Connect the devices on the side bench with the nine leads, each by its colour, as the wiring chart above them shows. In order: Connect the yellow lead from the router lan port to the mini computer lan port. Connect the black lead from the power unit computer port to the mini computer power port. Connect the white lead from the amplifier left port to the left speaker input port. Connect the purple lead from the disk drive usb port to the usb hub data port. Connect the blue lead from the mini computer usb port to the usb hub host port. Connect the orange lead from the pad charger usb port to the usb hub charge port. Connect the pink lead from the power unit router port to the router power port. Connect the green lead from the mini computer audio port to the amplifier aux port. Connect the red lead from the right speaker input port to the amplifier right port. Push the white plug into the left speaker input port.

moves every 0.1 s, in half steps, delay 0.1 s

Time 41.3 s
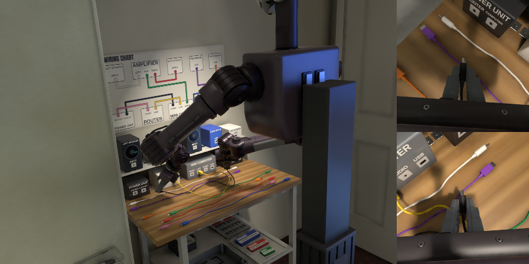C516 R523664647500583556600500501010e605607590 L442665593448583521537500593010e462583502

R443498462500464500500 L490502501500534500500
R444500465499466502500 L490500501500534500500
R443502467499466502500 L490502501500536500500
R442504471500466500500 L490502501503536499500
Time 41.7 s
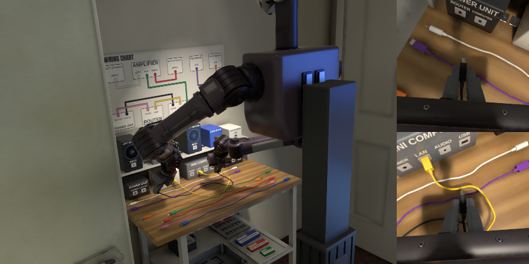C516 R510664638485583554596500528010e603608586 L440666593455583533560501580010e457577497

R439506476500466500500 L490504501503534499500
R438514495502470501500 L482510512500530500500
R438522517501476503500 L474518531500526500500
R449526533499486502500 L471524543500516500500e506510549
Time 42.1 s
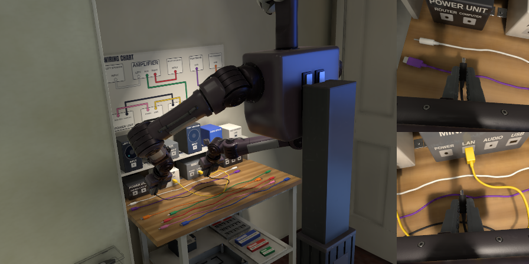C516 R496667634472582549586499551010e597608583 L436667594465583545579500561010e456573494

R463522545 L471522548
R474512543 L474510543
R483502532 L482502531
R493496517 L492498516
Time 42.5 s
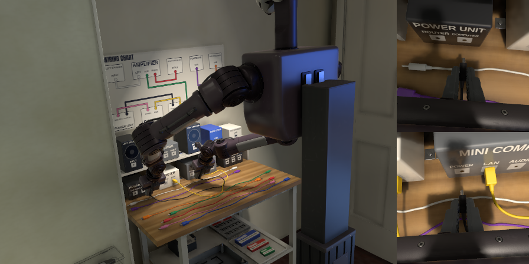C516 R485672643469583547583500556010e585603585 L429672604469583547583500555010e457576505

R502496504500500500500 L501496503
hold
hold
hold
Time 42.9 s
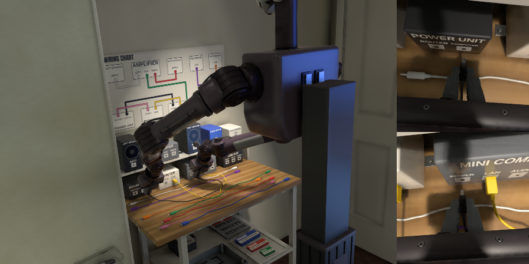C516 R484672645469583547583500556010e583601586 L427672606469583547583500556010e458576507

hold
R503498502 L504498501
L504498501
R504498501
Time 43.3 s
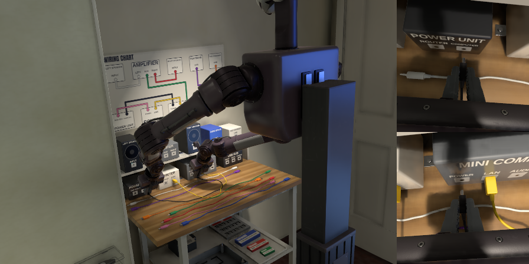C516 R484672645469583547583500556010e582601586 L427672606469583547583500556010e458576507

hold
hold
hold
R498496506 L497496505
R494496513 L492494509
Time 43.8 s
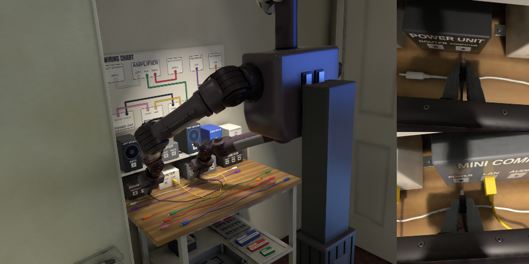C516 R484672645469583547583500556010e582601586 L427673606469583547583500556010e458576507

R494496513 L491496511
R496496509 L493498510
R497496508 L496496509499498502500
R496496509 L496494509
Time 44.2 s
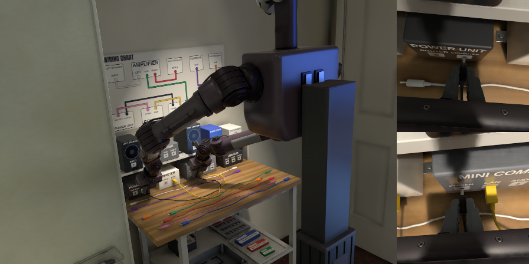C516 R482672648469583547583500556010e579599588 L425672609469583547583500556010e459577510

R495496511501498503500 L494494513500500500500
R493494514 L492494516
R494494513 L487492520
R494494513 L486490522
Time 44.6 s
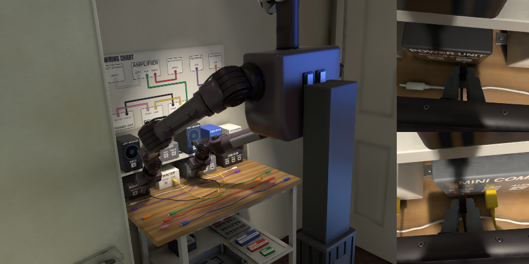C516 R482672649468583546582500557010e577597589 L424672610469584545583500556010e460577513

R492492516 L486490522
R488492521
R488492521
hold
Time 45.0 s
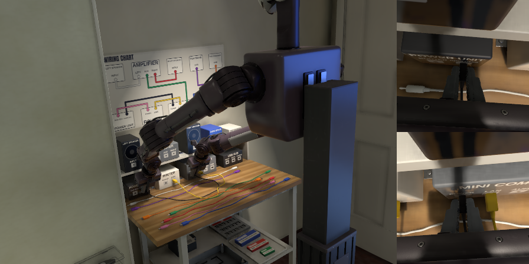C516 R481672650469583545582500557010e575595589 L424672611470584545583500556010e460577515

hold
R498494506502500501500 L496494507503500502500
R503496499500500500511 L500496500500500500511
R504498498 L503496499
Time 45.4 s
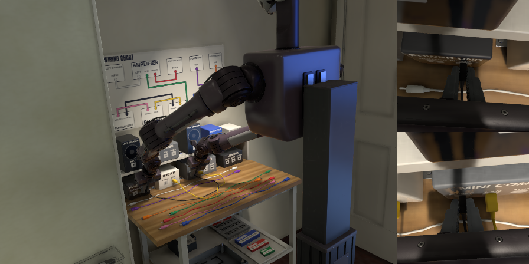C516 R481672651469584545582500557010e574595589 L424672611470584545583500555010e460577515

hold
L502496501
hold
hold
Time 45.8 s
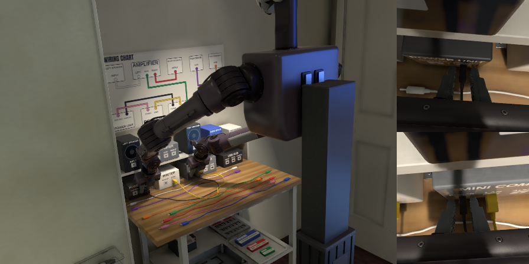C516 R481672651469584545582500557021e576596589 L423672612470584544583500556021e459577514

R508494496 L506496494
R517482482 L515484481
R529470467502502501500 L525472466499498502500
R546470456502510501500e555534489 L526470457501490503500e484486458
